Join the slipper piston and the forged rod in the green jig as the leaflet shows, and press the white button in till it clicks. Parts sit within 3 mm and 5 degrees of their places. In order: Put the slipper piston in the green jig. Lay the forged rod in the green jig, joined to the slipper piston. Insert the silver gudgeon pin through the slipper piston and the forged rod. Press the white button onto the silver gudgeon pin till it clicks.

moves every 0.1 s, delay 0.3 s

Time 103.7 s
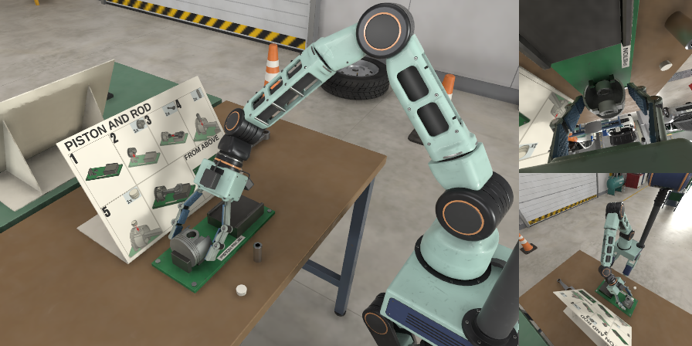C536 R467670413460573444581500442096e558561437

R514468516501501498500
R522465523503501498500
R530469529505500497500
R535477533505500496500
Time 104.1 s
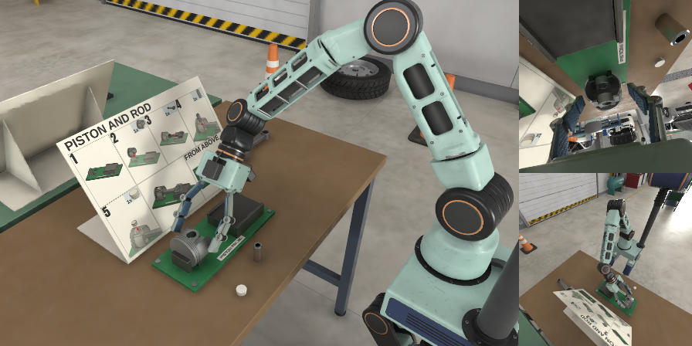C536 R470662417461574445581499441096e563556434

R539485536506500495500
R541490537507500494500
R541493538507501494500
R540495539507501494500
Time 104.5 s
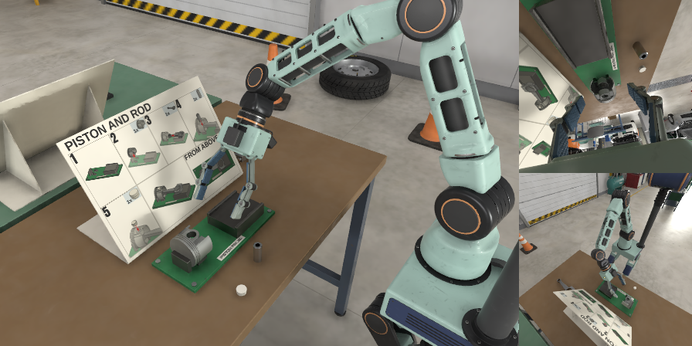C536 R482652429463579451580500440096e572550429

R537497542507501494500
R532498546508501493500
R526500550509501492500
R519501551509501493500
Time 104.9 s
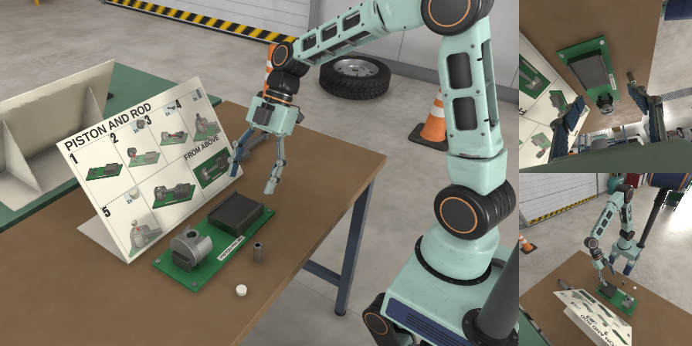C536 R502648448470587462579500439096e582546425

R510502554509501493500
R503503557508501493500
R494505556508501493500
R488507555508501494500
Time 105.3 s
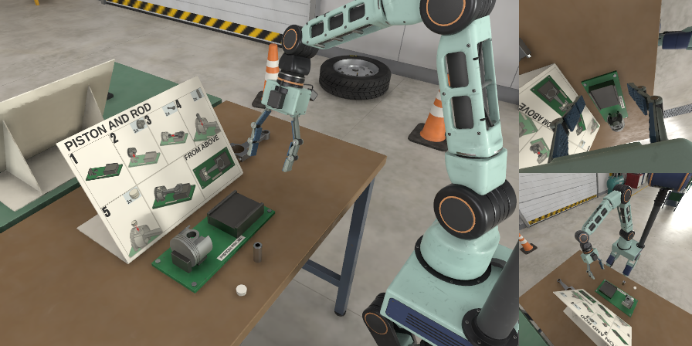C536 R511648470479594474578500437096e581548429

R482507552508501494500
R479508552508501494500
R477509550508501495500
R477511550508501495500
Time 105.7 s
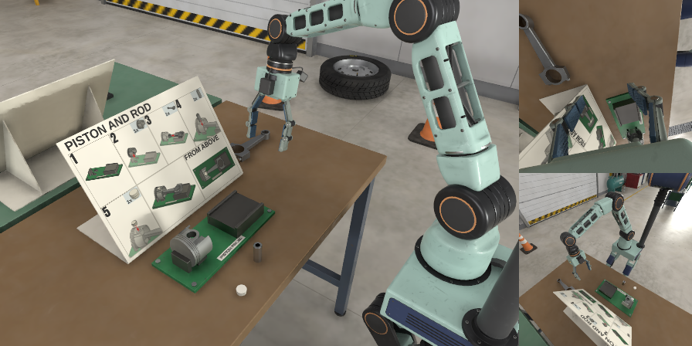C536 R508650492487598483577499436096e574554439

R477514548508501496500
R478518544507501496500
R485520532505501497500
R490521519503500499500
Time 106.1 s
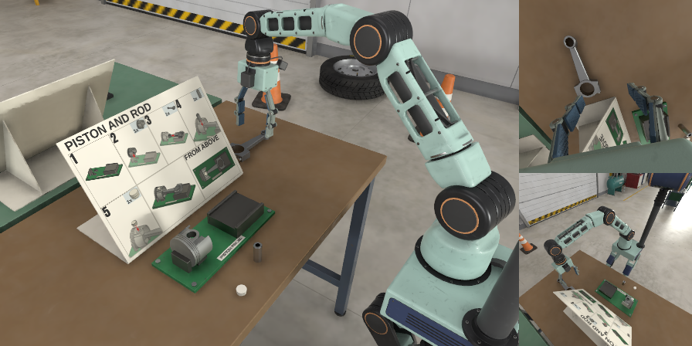C536 R498654516497600495576499435096e557574454

R495515509502500500500
R497510503
R499504500
hold
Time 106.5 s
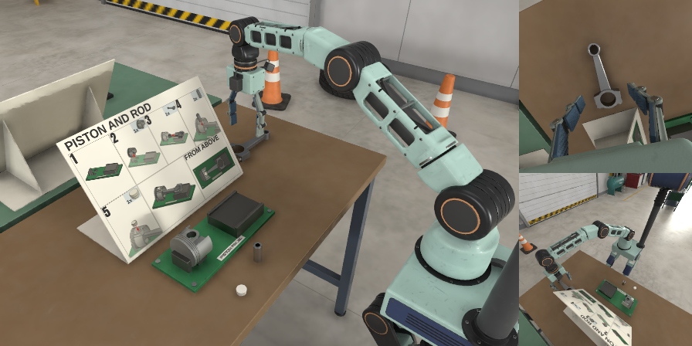C536 R494662526501600499575499434096e551589460

hold
hold
R501510501500500500460
R502521501500500500460
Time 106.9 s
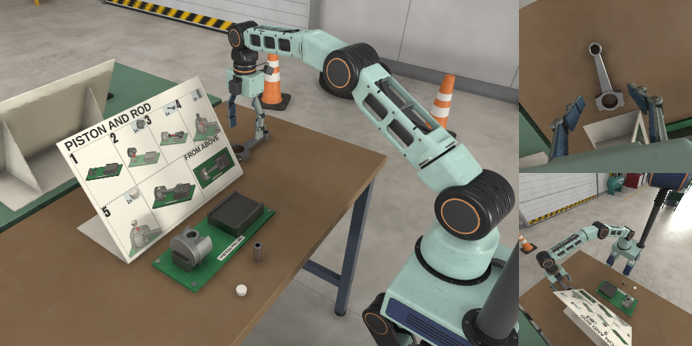C536 R494663526500600500575500434096e551588460

R502527501500500500460
R501525501501500500462
R500520501e496504499
R500514500e497503499
